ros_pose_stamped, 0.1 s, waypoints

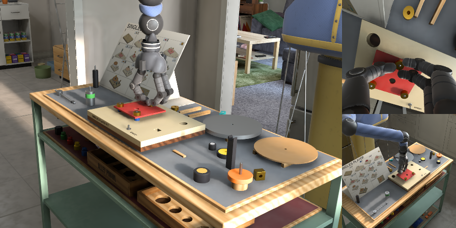R 742 -247 74, 0 -1 -100, -29 96 -1, 8, tips 0 -18 159, 15 17 160, -15 8 158. Base. Camera 1512 809 500, -60 -73 -33, -78 62 3
pose: {position: {x: 0.7423, y: -0.2472, z: 0.0738}, orientation: {x: 0.145, y: -0.989, z: 0.003, w: 0.000}}
gripper: {position: 0.0081}
thumb: {thumb_x: 0.0000, thumb_y: -0.0183, thumb_z: 0.1592}
index: {index_x: 0.0152, index_y: 0.0169, index_z: 0.1603}
middle: {middle_x: -0.0152, middle_y: 0.0075, middle_z: 0.1581}
base: {forward: 0.0000, left: 0.0000, turn_left: 0.000}

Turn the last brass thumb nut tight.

pose: {position: {x: 0.7388, y: -0.2458, z: 0.0727}, orientation: {x: -0.058, y: -0.998, z: 0.005, w: 0.000}}
gripper: {position: 0.0000}
thumb: {thumb_x: 0.0000, thumb_y: -0.0055, thumb_z: 0.1521}
index: {index_x: 0.0152, index_y: 0.0059, index_z: 0.1543}
middle: {middle_x: -0.0152, middle_y: 0.0055, middle_z: 0.1579}
base: {forward: -0.0001, left: 0.0001, turn_left: 0.000}
